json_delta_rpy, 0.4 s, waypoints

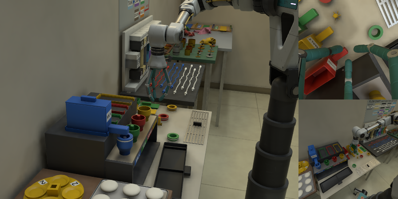R 433 -313 174, 0 2 -100, -6 100 2, 26, tips 0 -20 200, 17 10 199, -17 10 200. Base. Camera 765 1079 742, -20 -91 -37, -98 20 3

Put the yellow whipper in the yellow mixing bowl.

{"arm": {"position": {"x": -37.1, "y": -69.5, "z": -78.9}, "rotation": {"roll": -0.7, "pitch": -0.2, "yaw": -0.8}, "thumb": {"thumb_x": 0.0, "thumb_y": -0.1, "thumb_z": 0.0}, "index": {"index_x": 0.1, "index_y": 0.1, "index_z": -0.1}, "middle": {"middle_x": 0.0, "middle_y": 0.1, "middle_z": -0.1}}}
